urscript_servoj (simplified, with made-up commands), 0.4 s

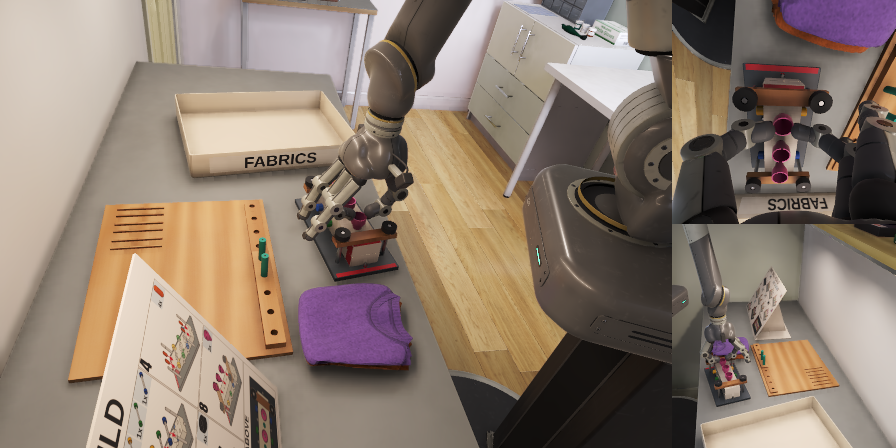R joints 7 23 -10 138 15 22 -76, 412 -90 84, 4 4 -100, 82 57 6, 19, tips 0 -23 158, 30 104 173, 0 19 160, -30 94 176. Torso joints 771. Camera 367 574 588, 10 -77 -62, -96 -23 14
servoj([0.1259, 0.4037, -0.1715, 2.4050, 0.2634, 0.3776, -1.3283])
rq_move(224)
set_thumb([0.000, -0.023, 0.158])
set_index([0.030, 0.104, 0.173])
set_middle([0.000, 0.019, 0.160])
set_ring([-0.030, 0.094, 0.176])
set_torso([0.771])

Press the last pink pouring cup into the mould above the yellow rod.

servoj([0.1243, 0.4007, -0.1731, 2.4044, 0.2591, 0.3828, -1.3262])
rq_move(218)
set_thumb([0.000, -0.026, 0.158])
set_middle([0.000, 0.021, 0.161])
